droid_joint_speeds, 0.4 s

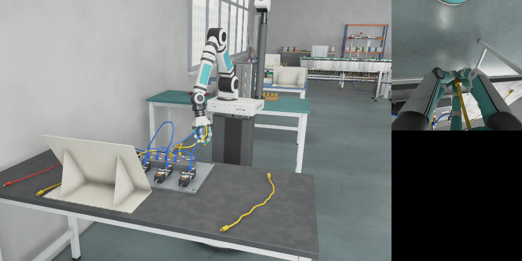R joints 5 25 129 39 24 -93, 496 25 889, 15 24 -96, 60 75 28, 9, tips 0 -11 145, 12 -3 146, 9 11 146, -8 10 146, -11 -4 146. Torso joints 704. Base. Camera 2151 761 1499, -86 -41 -29, -43 90 1

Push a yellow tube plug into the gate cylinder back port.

[-0.14, -0.33, -0.09, -0.88, 0.25, 1.94, 0.88, 0.000, 0.000, 0.000, 0.000, 0.000, 0.000, 0.000, 0.000, 0.000, 0.000, 0.000, 0.000, 0.000, 0.000, 0.000, 0.000, 0.000, 0.000, 0.000]
